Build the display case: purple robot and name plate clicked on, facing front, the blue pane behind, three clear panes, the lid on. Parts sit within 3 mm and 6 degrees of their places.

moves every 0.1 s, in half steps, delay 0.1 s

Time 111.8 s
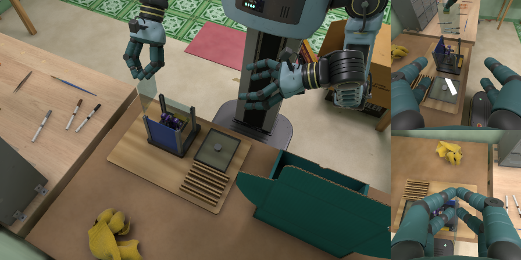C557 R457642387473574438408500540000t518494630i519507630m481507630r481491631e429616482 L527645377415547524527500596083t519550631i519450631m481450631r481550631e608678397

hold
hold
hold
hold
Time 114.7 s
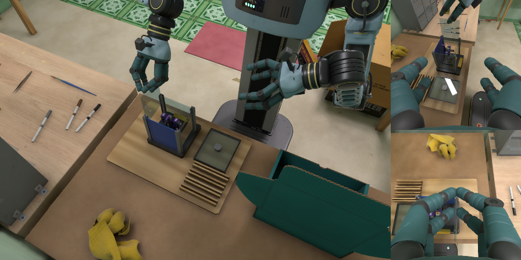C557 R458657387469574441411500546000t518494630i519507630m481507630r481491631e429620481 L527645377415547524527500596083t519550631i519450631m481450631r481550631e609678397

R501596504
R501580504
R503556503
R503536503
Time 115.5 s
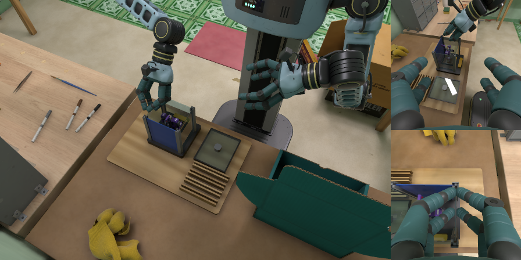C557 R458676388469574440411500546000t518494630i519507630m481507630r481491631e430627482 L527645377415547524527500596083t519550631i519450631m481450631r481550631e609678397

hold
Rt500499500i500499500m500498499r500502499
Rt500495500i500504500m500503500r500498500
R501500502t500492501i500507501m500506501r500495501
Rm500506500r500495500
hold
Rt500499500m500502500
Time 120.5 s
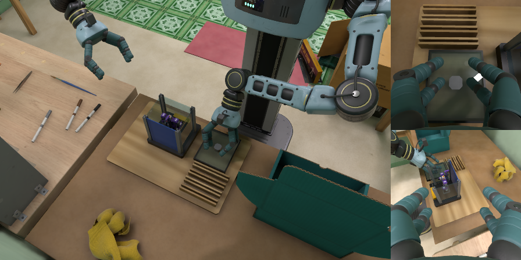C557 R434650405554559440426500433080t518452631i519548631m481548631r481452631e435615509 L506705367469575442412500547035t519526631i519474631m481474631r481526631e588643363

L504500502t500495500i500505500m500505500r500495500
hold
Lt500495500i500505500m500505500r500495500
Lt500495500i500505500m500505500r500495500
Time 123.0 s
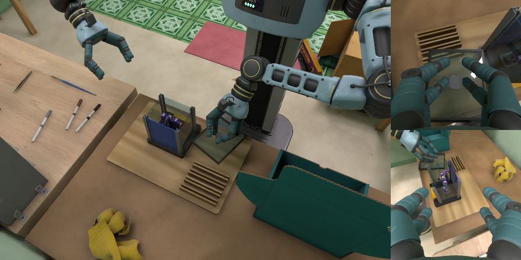C557 R434650405554559440426500433080t518452631i519548631m481548631r481452631e435615509 L507685367453576455431500573016t519516631i519484631m481483632r481517632e598631358

L499404498501548502500m500506498
L494412502501548502500
L483426507498548501500r500493498
L472442511500548500500m500507498
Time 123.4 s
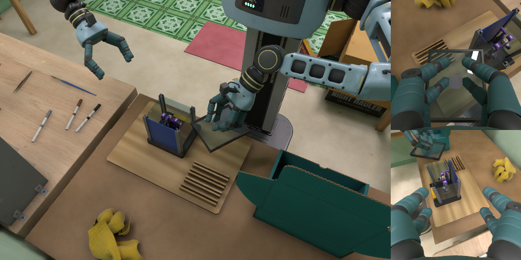C557 R434650405554559440426500433080t518452631i519548631m481548631r481452631e435615509 L506669368442576471455499589016t519516631i519484631m481483632r481517632e608621356

L459460517500548500500
Re499502498 L449474521501546502500m500507497e472478498
L440486526500548503500r500492497
L434494528500548503500m500508497
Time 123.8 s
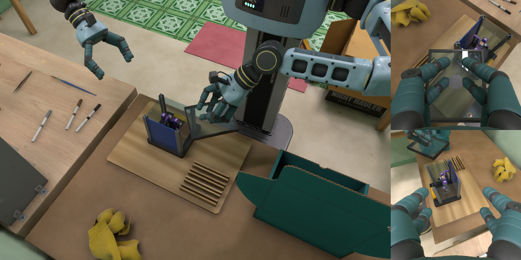C557 R434650405554559440426500433080t518452631i519548631m481548631r481452631e435615509 L498662371436576489482499598016t519516631i519484631m481483631r481517632e607615356

L433496530500548503500
L431498531501546502500r500492497
L431500531500546500500
L431500531500548500500m500509497
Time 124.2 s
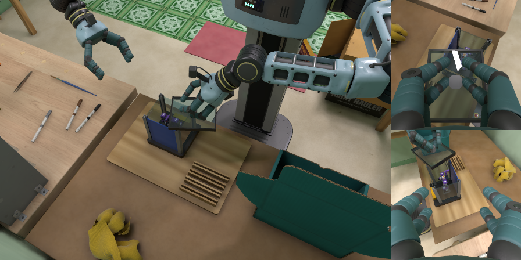C557 R434650405554559440426500433080t518452631i519548631m481548631r481452631e435615509 L485662377435576508511499599016t519516631i519484631m481483631r481517631e598615356

L431500531498548501500r500491497
L436502530500546503500
L446512526500538503500
L460522521500528503500
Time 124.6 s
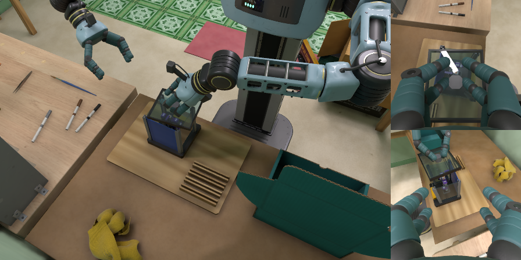C557 R434650405554559440426500433080t518452631i519548631m481548631r481452631e435615509 L473662382440575526538499592016t519516631i519484631m481483631r481517631e584618358

L479526513498516501500m500510497
L492522507500508500500r500490497
L501514502
Lm500510497
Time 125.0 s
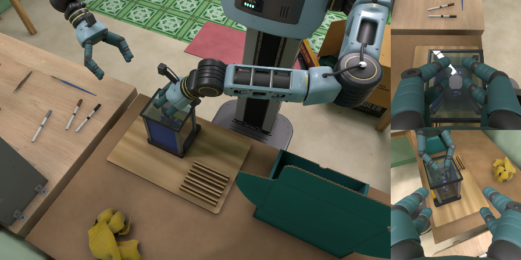C557 R434650405554559440426500433080t518452631i519548631m481548631r481452631e435615509 L469667384443575532548499588016t519516631i519484631m481483631r481517631e577623361

hold
Lm500511497
hold
Lr500489496
L503502500498500501500
L503504503m500511496
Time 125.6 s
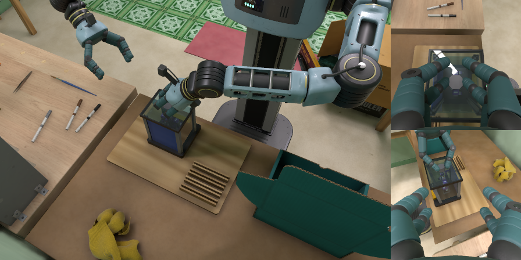C557 R434650405554559440426500433080t518452631i519548631m481548631r481452631e435615509 L469667384443575532548499588016t519516631i519484631m481483632r481517631e577623361

L503510503
L503512503r500488496
L504512502
L503510500m500512496
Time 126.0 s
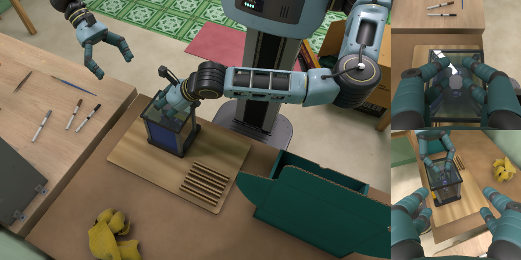C557 R434650405554559440426500433080t518452631i519548631m481548631r481452631e435615509 L469669385442575532548500588016t519516631i519484631m481483632r481517631e577624361

hold
Lm500512495
hold
Lr500487495
hold
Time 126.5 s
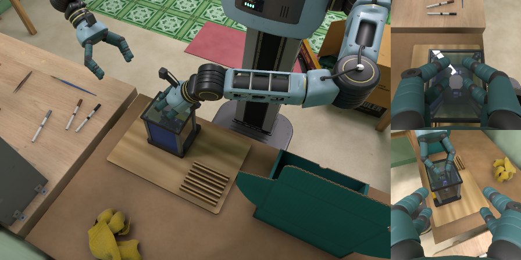C557 R434650405554559440426500433080t518452631i519548631m481548631r481452631e435615509 L469670385442575532548500588016t519516631i519484631m481484631r481517631e577625361

Lt500506500i500494500m500506496r500493496
Lt500515500i500485500m500495498r500504498
Lm500492498r500507498
Lm500490499r500509499
Lm500490501r500510501
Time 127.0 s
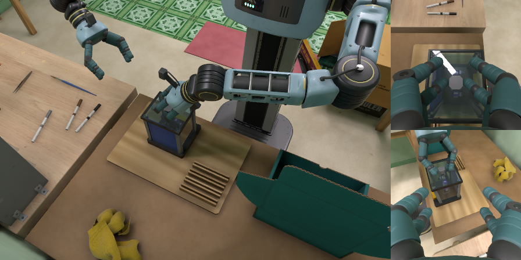C557 R434650405554559440426500433080t518452631i519548631m481548631r481452631e435615509 L469670384442575532548500588041t519530631i519472631m481479629r481521630e577625361

Lm500492502r500508502
hold
L504488502r500503501
L504474502r500502500
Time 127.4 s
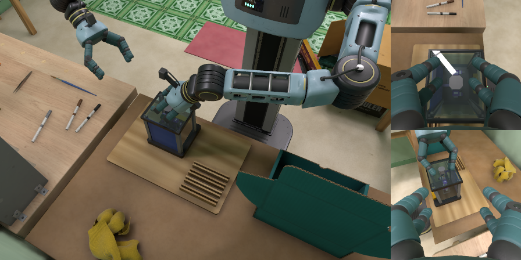C557 R434650405554559440426500433080t518452631i519548631m481548631r481452631e435615509 L469670384442575532548500588046t519531631i519469631m481470631r481529631e577625361

L507452499
L514436495
L539432481
L566438466
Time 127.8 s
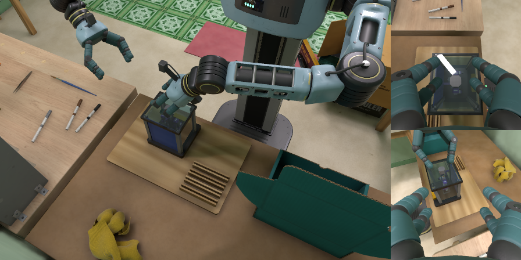C557 R434650405554559440426500433080t518452631i519548631m481548631r481452631e435615509 L470662384442575532548500588046t519531631i519469631m481469631r481531631e578622360

L588446455
L598452448
L600456447
L594460450e581488493
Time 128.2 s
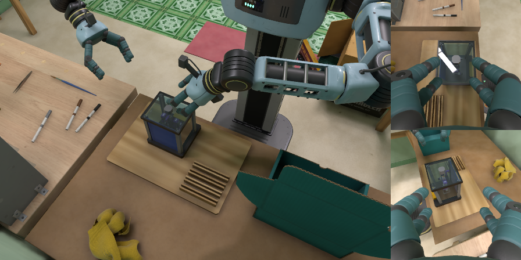C557 R434650405554559440426500433080t518452631i519548631m481548631r481452631e435615509 L484653376442575531547500588046t519531631i519469631m481469631r481531631e591618357

L575468461e564488497
L553476472e544488499
L531488486e523496501
hold
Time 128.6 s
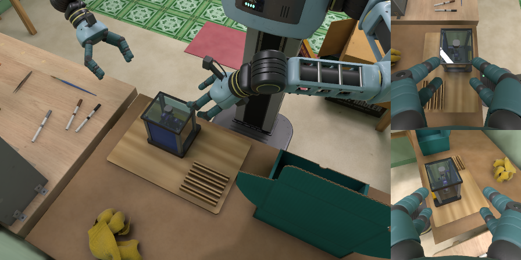C557 R434650405554559440426500433080t518452631i519548631m481548631r481452631e435615509 L496648369442575531548500588046t519531631i519469631m481469631r481531631e604616356

hold
hold
hold
hold
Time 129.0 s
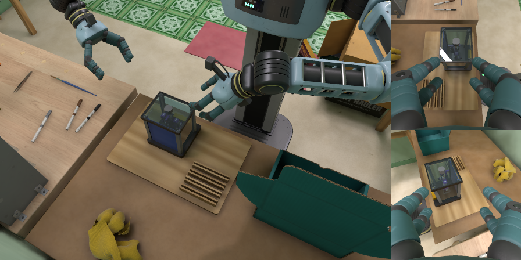C557 R434650405554559440426500433080t518452631i519548631m481548631r481452631e435615509 L497647369442575532548500588046t519531631i519469631m481469631r481531631e605616356

hold
hold
L503498500
hold
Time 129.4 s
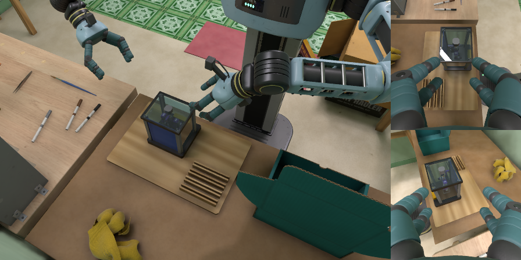C557 R434650405554559440426500433080t518452631i519548631m481548631r481452631e435615509 L497647369442575532548500588046t519531631i519469631m481469631r481531631e605616356

done
